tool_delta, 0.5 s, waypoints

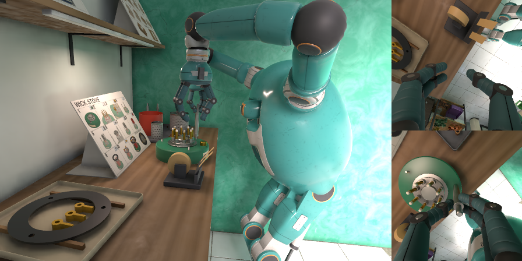R 13 182 1140, 3 100 3, 76 -4 64, 7, tips 0 -12 145, 12 11 146, -12 12 147. L 1 129 695, -1 100 0, 94 1 34, 35, tips 0 27 145, 12 -25 146, -12 -25 147. Base. Camera 386, 1 24 97, 100 -4 0

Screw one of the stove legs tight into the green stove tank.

R499498504500501499493t500515493i500489496m500486494 L500500500499500501501t500500500i500501500m500500500 B500500500
